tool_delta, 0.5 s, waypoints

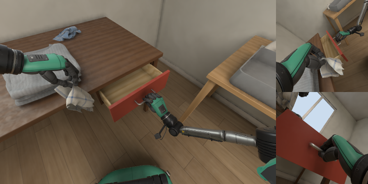R 54 538 361, -58 40 71, -26 -92 30, 0, tips 16 39 123, 20 50 125, 3 46 124, -12 52 120, -28 55 109. L -222 301 264, 13 98 11, -75 17 -63, 0, tips 15 -41 123, 21 -55 125, 5 -53 124, -13 -49 122, -28 -51 109. Base. Head -8 42. Camera 1236, 2 79 61, 100 -3 0

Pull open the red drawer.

R499475442500500501500t505533481i499479489m502494496r500498499l501496499 L500500500t501488495i499509497m500503499r500500500l500500500 B500500500
